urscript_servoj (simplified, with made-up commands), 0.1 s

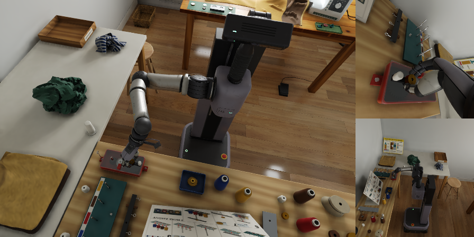R joints 120 97 68 118 -120 -77 57, 434 -404 833, 0 1 -100, 83 -56 -1, 22, tips 13 23 104, 20 57 105, 5 58 105, -8 34 49. Torso joints 610. Base. Camera 761 -202 1728, -55 -3 -83, -14 99 6
servoj([2.0879, 1.6969, 1.1816, 2.0614, -2.0984, -1.3447, 0.9976])
rq_move(185)
set_thumb([0.013, 0.023, 0.104])
set_index([0.020, 0.057, 0.105])
set_middle([0.005, 0.058, 0.105])
set_ring([-0.008, 0.034, 0.049])
set_torso([0.610])
set_base([0.000, 0.000, 0.0000])

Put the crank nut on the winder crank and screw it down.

servoj([2.0317, 1.7675, 1.2618, 1.9324, -1.7226, -1.1024, 0.1999])
rq_move(181)
set_thumb([0.013, 0.022, 0.104])
